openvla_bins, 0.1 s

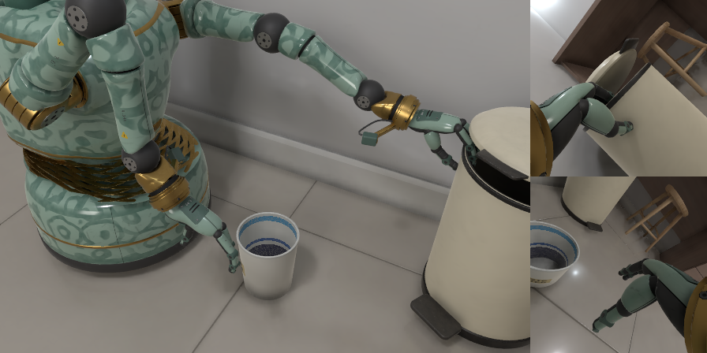R -93 125 813, 0 77 64, 88 31 -37, 81, tips 13 -10 103, 18 89 104, 3 90 105. L 344 -27 849, 57 79 22, -66 27 70, 18, tips 13 -22 105, 18 -53 106, 3 -51 106. Camera 839, 0 -77 -64

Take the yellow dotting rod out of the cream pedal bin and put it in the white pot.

128 128 128 128 128 128 255 128 128 128 128 128 128 128 128 128 128 128 128 128 128 128 42 128 129 128 128 128 128 128 129 128
